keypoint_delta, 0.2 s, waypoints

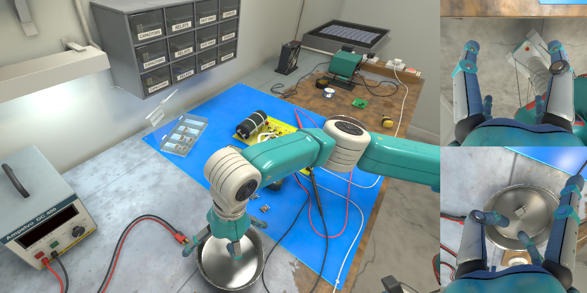R 28 484 232, 1 100 0, 35 -1 -94, 23, tips 0 -18 111, 92 0 113, 0 18 111, -90 0 113. L 322 464 51, 0 100 0, -9 0 100, 126, tips 0 73 123, 73 0 123, 0 -73 123, -73 0 123. Camera 1338, 2 67 74, 100 -3 0

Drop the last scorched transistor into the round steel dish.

R513499514498500505501500497t500498500i503500497m500502500r496500497 L500500500500500500500500500
